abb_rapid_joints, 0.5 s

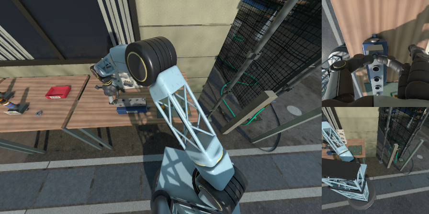R joints -53 46 12 78 -9 58 57, 453 689 956, -1 0 -100, 99 17 -1, 6, tips 0 -16 157, 30 97 175, 0 13 162, -30 101 173. Torso joints 485. Base. Camera 10 220 1626, 56 13 -82, 23 -97 0
MoveAbsJ [-53.1,45.5,11.7,78.0,-9.5,57.7,56.7], vmax, fine, tool0;
g_MoveTo 6.1;
Set_thumb [0.0,-16.0,157.4];
Set_index [30.3,97.3,175.0];
Set_middle [0.0,13.3,161.9];
Set_ring [-30.3,101.4,173.2];
Set_torso [485.2];
Set_base [0.0,0.0,0.0];

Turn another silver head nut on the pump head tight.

MoveAbsJ [-51.0,46.2,15.4,77.7,-12.7,58.3,42.5], vmax, fine, tool0;
g_MoveTo 22.3;
Set_thumb [0.0,-24.5,157.4];
Set_index [30.3,114.0,165.5];
Set_middle [0.0,22.8,160.7];
Set_ring [-30.3,114.8,164.9];
